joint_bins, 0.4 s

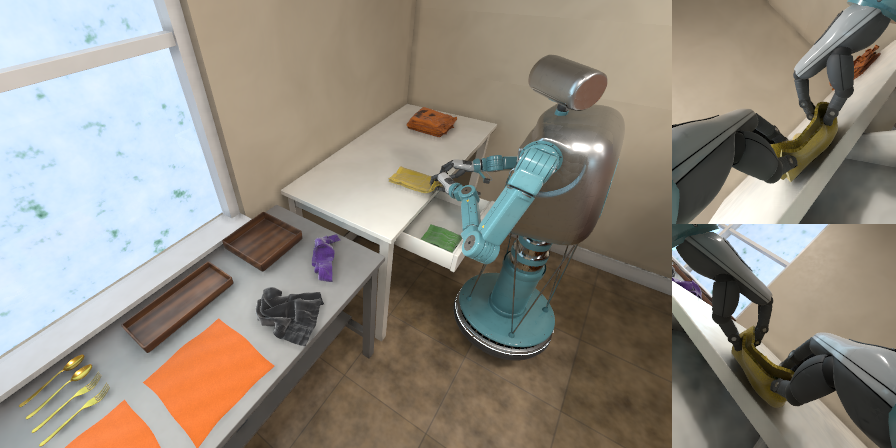R joints 11 28 -48 123 -30 -38 51, 448 -40 846, 58 28 -76, 69 33 65, 0, tips 18 41 123, 21 57 125, 5 54 124. L joints 18 35 -56 124 -35 -43 63, 449 50 844, 58 -27 -76, -69 33 -65, 0, tips 18 -41 122, 22 -58 125, 5 -54 123. Torso joints 271. Base. Camera -25 1337 1759, 49 -58 -65, -79 -61 -4

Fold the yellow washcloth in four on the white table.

167 130 121 136 187 83 103 0 128 128 128 128 128 128 128 128 128 165 128 123 137 194 92 98 0 128 128 128 128 128 128 128 128 128 128 128 128 128
